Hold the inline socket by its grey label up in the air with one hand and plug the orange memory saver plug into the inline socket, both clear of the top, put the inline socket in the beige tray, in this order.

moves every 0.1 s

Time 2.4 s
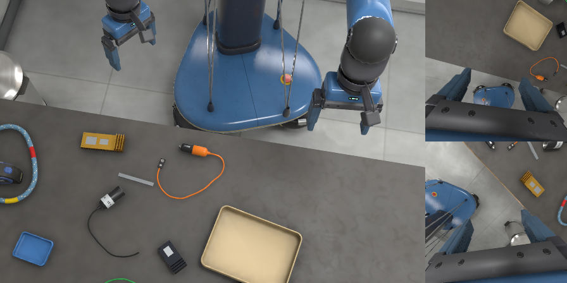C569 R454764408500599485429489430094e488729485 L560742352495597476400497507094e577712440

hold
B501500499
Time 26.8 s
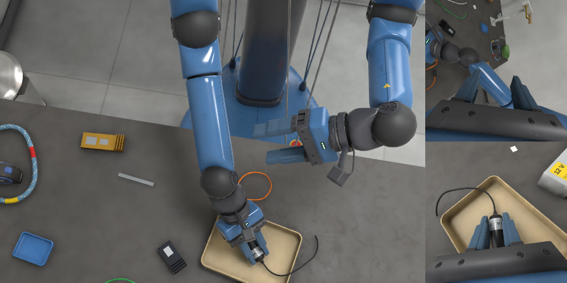C569 R525807300539574445418501443027e491725402 L521730339411545502460419542060e591730411

hold
hold
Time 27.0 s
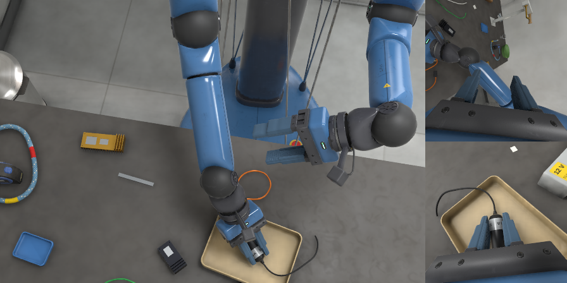C569 R525807300539574445418501443027e491725402 L521730339411545502460419542060e591730411

hold
hold
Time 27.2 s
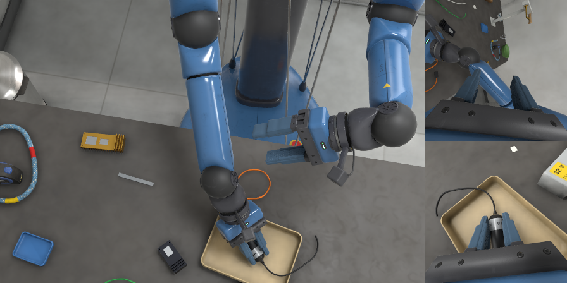C569 R525807300539574445418501443027e491725402 L521730339411545502460419542060e591730411

R500500500500500501519
hold
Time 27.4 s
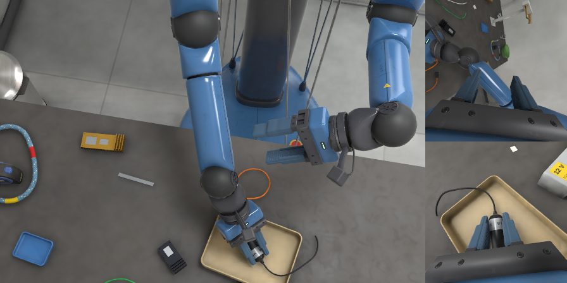C569 R525807300539574445418500443027e491725402 L521730339411545502460419542060e591730411

R500499500500500500500
hold
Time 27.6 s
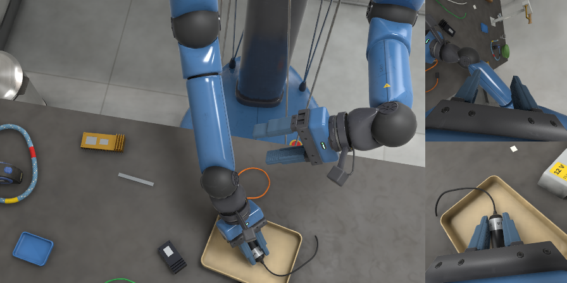C569 R525807300538574445418500443027e491725402 L521730339411545502460419542060e591730411

hold
hold
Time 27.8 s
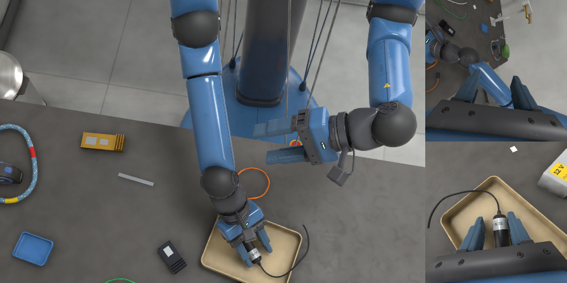C569 R525807300538574445418500443046e491725402 L521730339411545502460419542060e591730411

R499496501
R499487502
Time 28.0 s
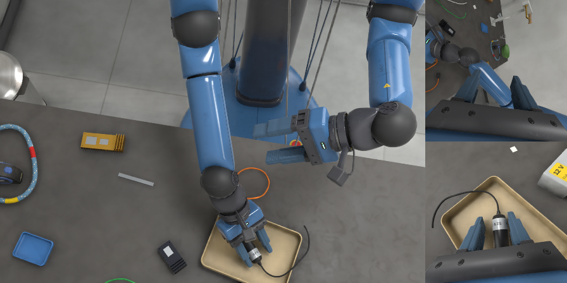C569 R525807300538574445418500443046e491725402 L521730339411545502460419542060e591730411

R498477504
R495467507
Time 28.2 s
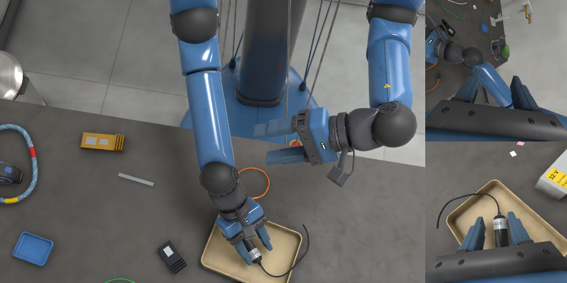C569 R525803300538574445418500443046e490726406 L521730338411545502460418542060e591730411

R493462510500500500514
R491461513 L499499501
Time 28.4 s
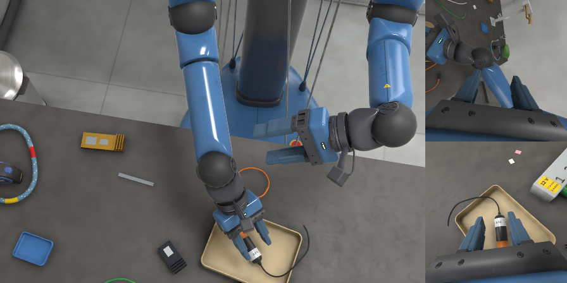C569 R523793303538574445418500443046e489728412 L521730339411545502460418542060e591730411

R491466514
R492474512
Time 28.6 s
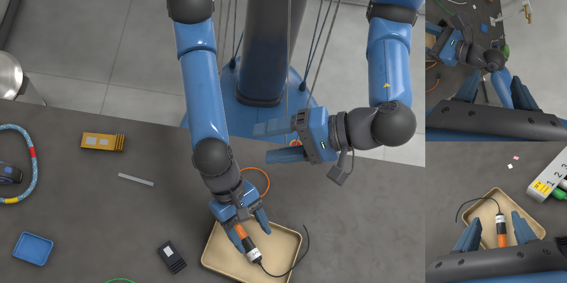C569 R521785306538574445418500443060e488729417 L521729339411545502460419542060e591730411

R495484507
R498493503
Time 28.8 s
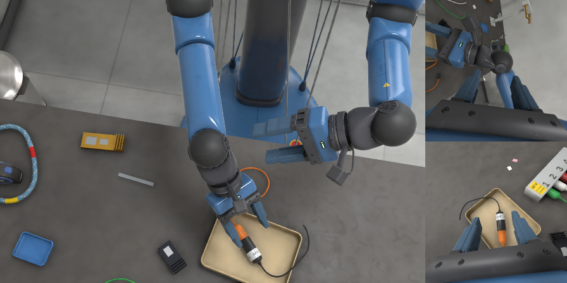C569 R519781308538574445418500443060e487729419 L521729339411545502460419542060e591730411

hold
hold
